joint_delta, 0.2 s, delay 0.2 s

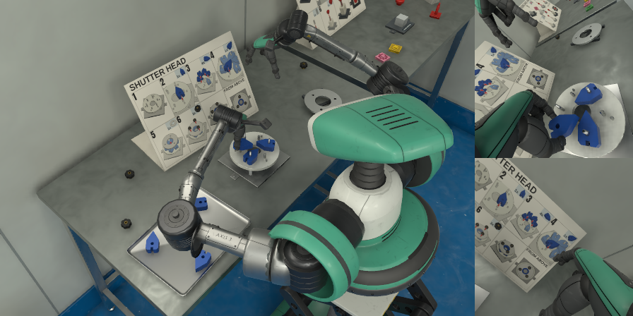R joints 82 57 -46 99 -116 89 -149, 579 -292 221, -1 0 -100, 100 0 -1, 96, tips 15 -12 123, 23 106 124, 6 106 125, -10 40 66, -21 39 60. L joints 90 23 -79 97 73 -63 15, 500 -85 100, 0 1 -100, -52 85 1, 19, tips 15 -22 124, 16 -67 125, 7 -45 63, -10 -43 56, -22 -42 51. Torso joints 221. Base. Camera -147 669 1152, 43 -50 -75, -75 -66 0

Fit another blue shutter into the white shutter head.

R499500500500500499500500t500500500i500500500m500500500r500500500l500500500 L504501490499502512504485t501485497i502513497m500500500r500501500l501501501 B500500500
